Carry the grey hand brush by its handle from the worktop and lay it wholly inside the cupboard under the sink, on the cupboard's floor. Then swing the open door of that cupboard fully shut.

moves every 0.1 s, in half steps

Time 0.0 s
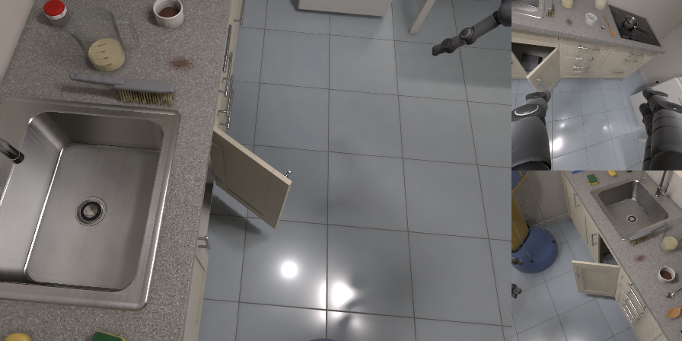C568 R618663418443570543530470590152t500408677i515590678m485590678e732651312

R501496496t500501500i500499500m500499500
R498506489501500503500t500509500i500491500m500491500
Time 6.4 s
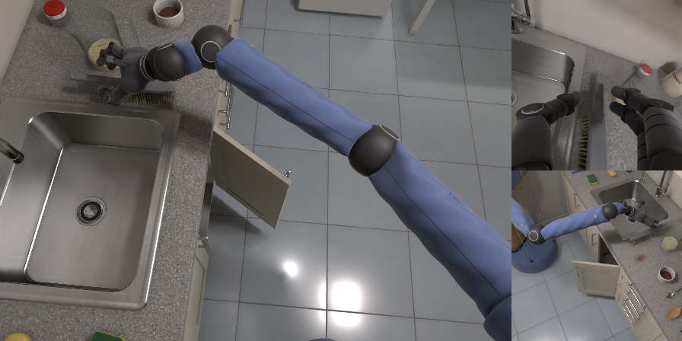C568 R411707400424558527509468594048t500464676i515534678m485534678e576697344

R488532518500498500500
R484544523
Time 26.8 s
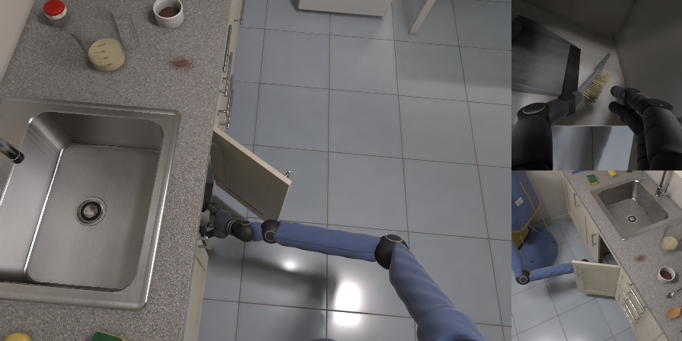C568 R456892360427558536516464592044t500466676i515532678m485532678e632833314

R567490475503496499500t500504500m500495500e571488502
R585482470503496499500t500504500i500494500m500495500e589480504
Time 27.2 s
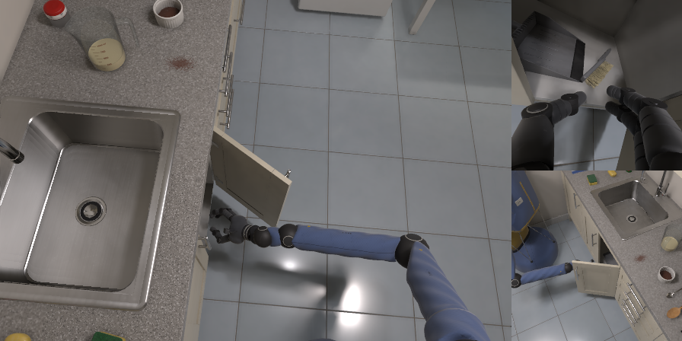C568 R473890353427558535513462592031t500472676i515525678m485526678e650829314

R600476459501494498500t500504500i500494500m500495500e603466502
R600476459501494498500t500504500i500494500m500495500e602460499
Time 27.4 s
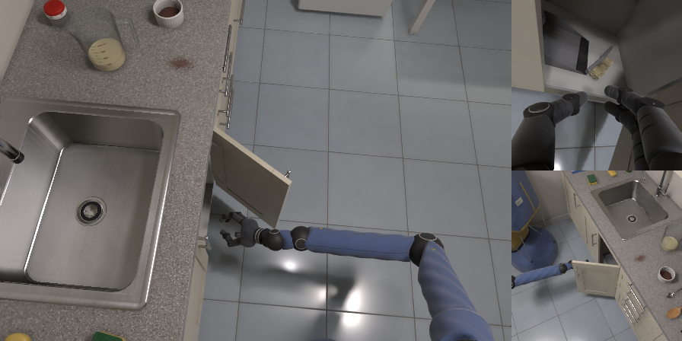C568 R484887349426559534511461592026t500474676i515522678m485523678e661826314

R601478457501492498500t500504500i500494500m500495500e602456499
R599478456500492500500t500504500i500494500m500495500e602450496
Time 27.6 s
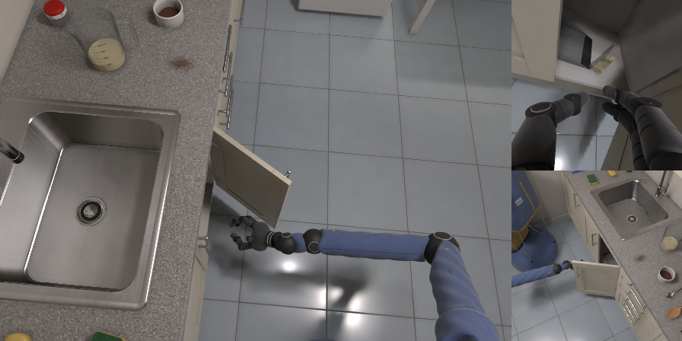C568 R495885345426559532509461592020t500476676i515518678m485520678e672821314

R599480453499492502500t500504501i500494500m500495500e600446495
R601480454501492503500t500504501i500494500m500495500e600438495
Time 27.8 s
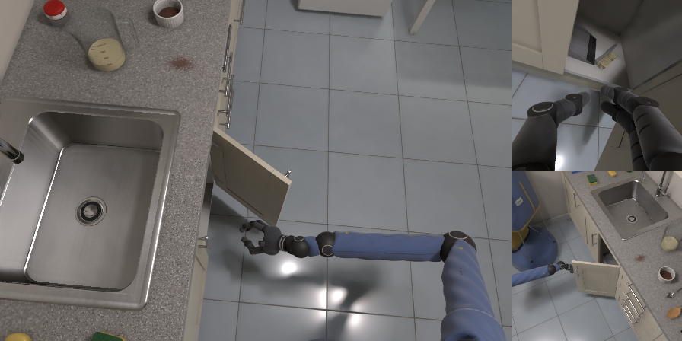C568 R506883340425559530507461592015t500479676i515515678m485517678e682815314

R602482463501488503500t500504500i500494500m500495500
R605480477499486502500t500506500i500494500m500495500
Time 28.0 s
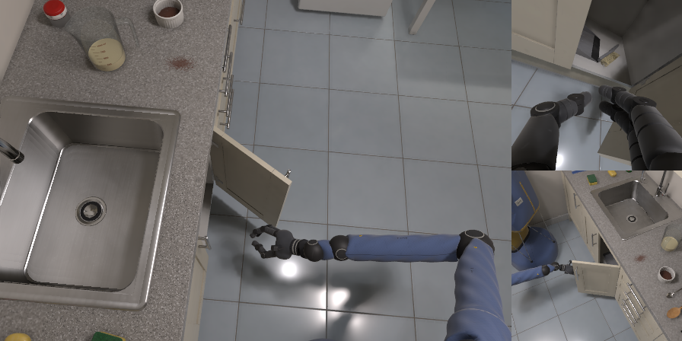C568 R517882336424558528503461592009t500481677i515511679m485514678e693808313

R605480498497484501500t500506500m500495500
R606480518497482501500t500505500m500495500
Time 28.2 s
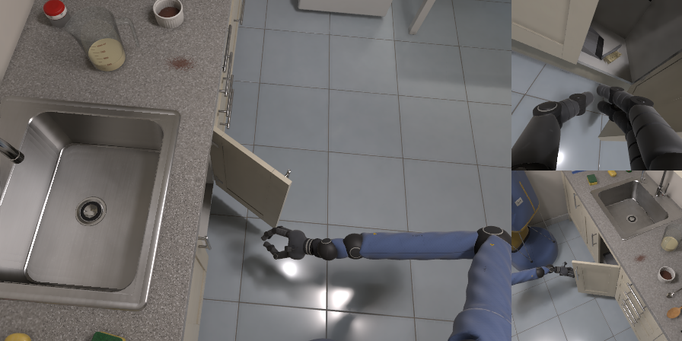C568 R528880335422558523499462592003t500485677i515508679m485512678e702798315

R601480537497480501500t500506500m500495500
R595480552496480499500t500506500
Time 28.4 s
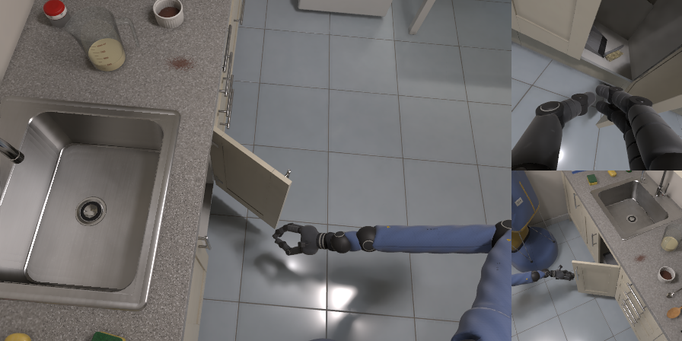C568 R539878338421559517492463592000t500487677i515507678m485509678e710786317

R586476570497478498500t500506498i500495498m500496498
R572474582497476498500t500512494i500490495m500491496e520410528
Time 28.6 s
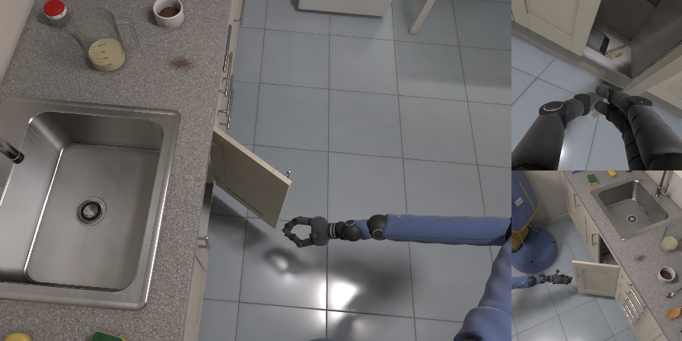C568 R548876345420559510485464592000t500491677i515507678m485507678e714774319

R550470594496476499500t500512494i500490495m500490496
R526464604496476502500t500516491i500487493m500487494
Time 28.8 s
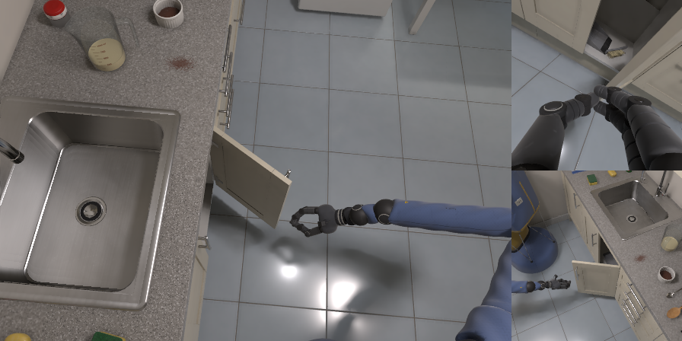C568 R554873354420560503477465591000t500493675i515504677m485504677e715767322

R493462604496478502500t500510496i500492497m500492497
R466460600497480501500t500504498i500497499m500497499
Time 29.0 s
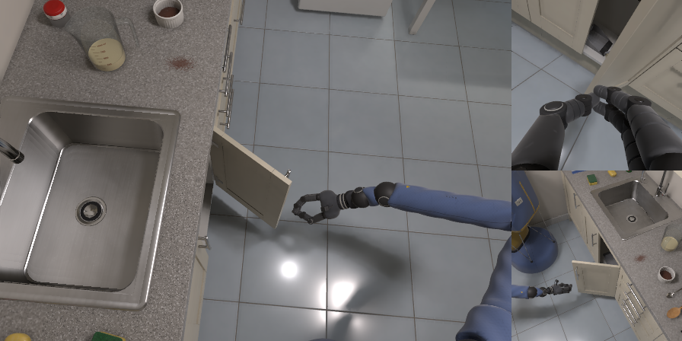C568 R555869365419558495470466589000t500494675i515504676m485504677e712767325

R441460581497480501500t500498501i500501501m500501501
R427462555498482503500m500501500
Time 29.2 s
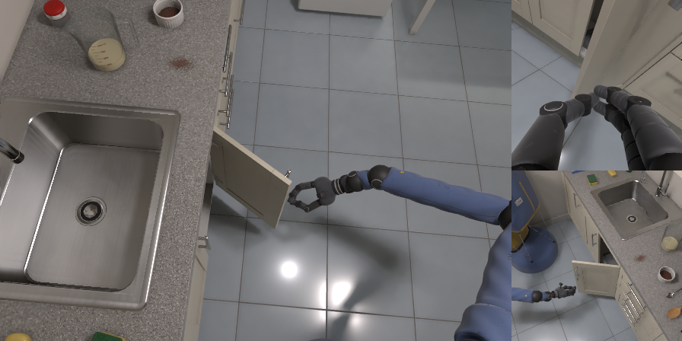C568 R549865374419558489464467587000t500493675i515504677m485505677e705772329

R430474511499488502500t500499500i500501500m500501500
R445484475e466522515
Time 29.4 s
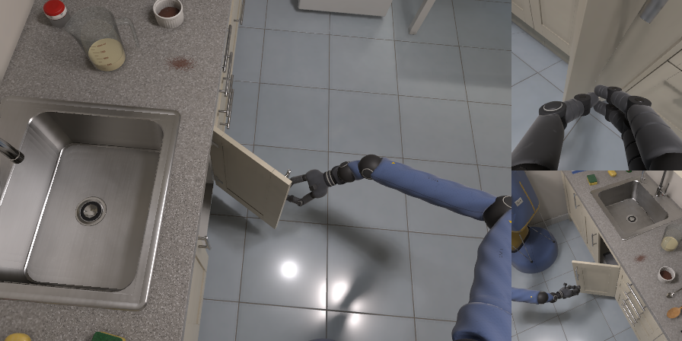C568 R541863376419557484460467585000t500492676i515505678m485505677e698776331

R461492457500498500500e485512504
R468494454t500501500i500499500m500499500
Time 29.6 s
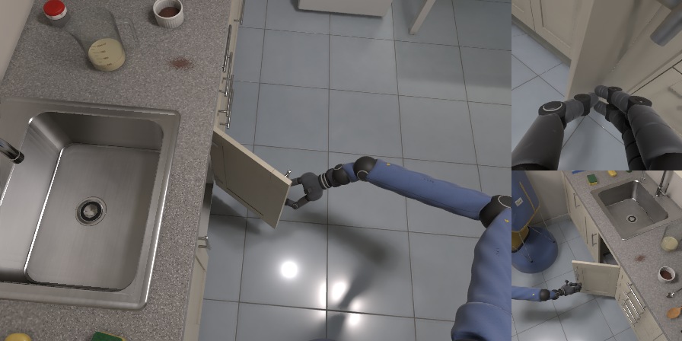C568 R537862372420557483459467585000t500492676i515505677m485505677e697777332

R466498453
R461498450
